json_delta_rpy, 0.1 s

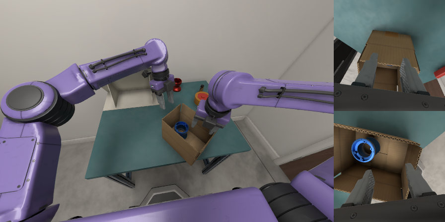R 337 -182 200, 13 1 -99, -52 -85 -8, 60. L 481 -61 203, -21 -14 -97, 58 -81 -1, 44. Base. Head -8 50. Camera 126 -11 572, 64 -9 -77, -14 -99 0

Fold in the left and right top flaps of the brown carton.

{"right": {"position": {"x": -3.6, "y": -3.3, "z": -16.6}, "rotation": {"roll": -0.2, "pitch": 1.0, "yaw": -3.1}}, "left": {"position": {"x": 0.5, "y": -2.3, "z": -13.7}}}
